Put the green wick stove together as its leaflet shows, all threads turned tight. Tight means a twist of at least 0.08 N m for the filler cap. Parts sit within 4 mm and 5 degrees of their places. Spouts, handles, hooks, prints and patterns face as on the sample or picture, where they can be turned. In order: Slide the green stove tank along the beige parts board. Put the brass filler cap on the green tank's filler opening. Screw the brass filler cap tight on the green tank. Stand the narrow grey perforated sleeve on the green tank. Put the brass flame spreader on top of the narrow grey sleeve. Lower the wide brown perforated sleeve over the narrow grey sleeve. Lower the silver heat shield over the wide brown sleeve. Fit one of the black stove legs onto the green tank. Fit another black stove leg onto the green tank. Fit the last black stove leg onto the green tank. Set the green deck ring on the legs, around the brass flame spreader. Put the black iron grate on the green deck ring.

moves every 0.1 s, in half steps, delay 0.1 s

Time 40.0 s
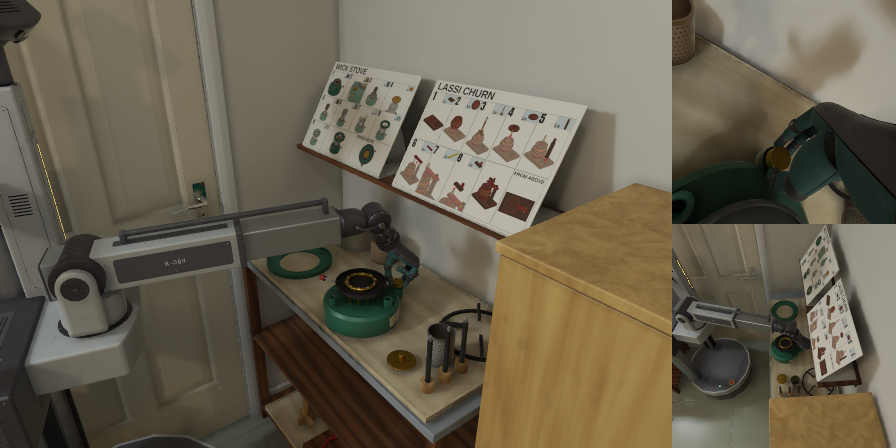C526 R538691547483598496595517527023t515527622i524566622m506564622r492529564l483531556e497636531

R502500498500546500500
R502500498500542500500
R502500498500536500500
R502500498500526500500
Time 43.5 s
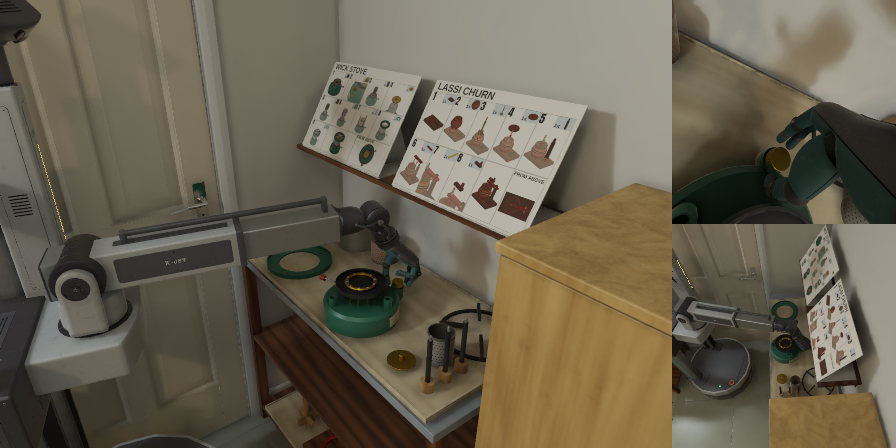C526 R538691547483598495595518527044t515518622i524577623m506577623r491531578l482532570e497636532

R500500500500438502500
R500500500500438500500
R500500500500438500500
R500500500500438500500
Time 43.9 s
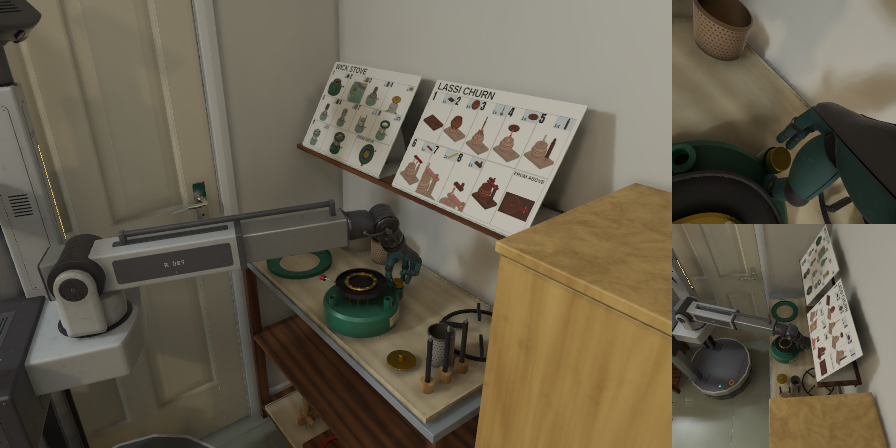C526 R538691548486598488576518563044t515518622i524577623m506577623r491531578l482532570e502636526

R498500500500444500500
R500500500500452500500
R500500498500466502500
R500500498500478502500
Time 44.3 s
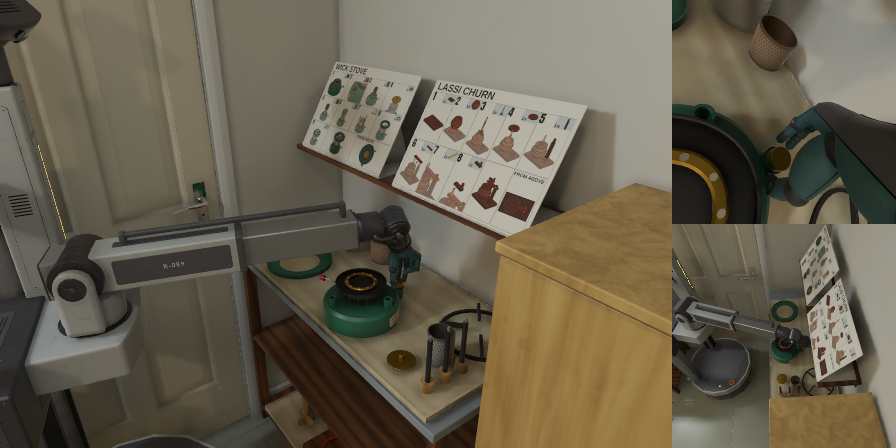C526 R538691548492598484541518589044t515518622i524577623m506577623r491531578l482532570e509636524

R500500500502488500500
hold
hold
Rt500502500i500495500m500499500
Rt500505500i500492500m500496500
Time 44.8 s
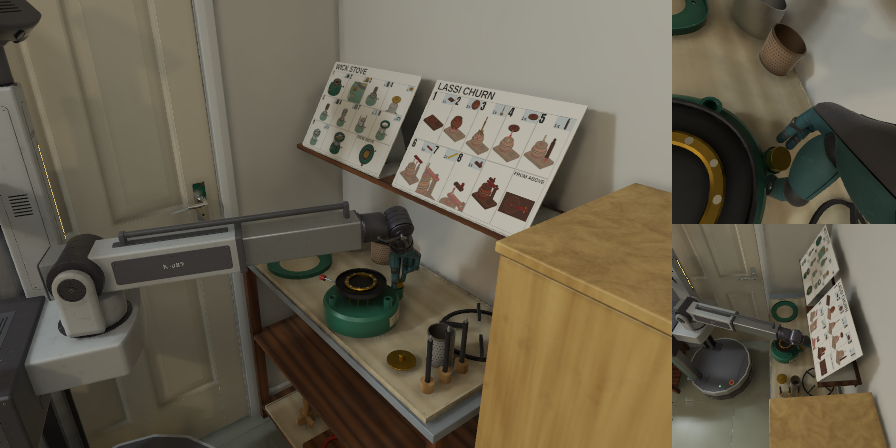C526 R538691548493598484534517592044t515518622i524577623m506577623r491531578l482532570e511636523

Ri500491500
Rt500505500i500492500m500496500
Rt500504500i500492499m500496500
Rt500504500i500492499m500496500
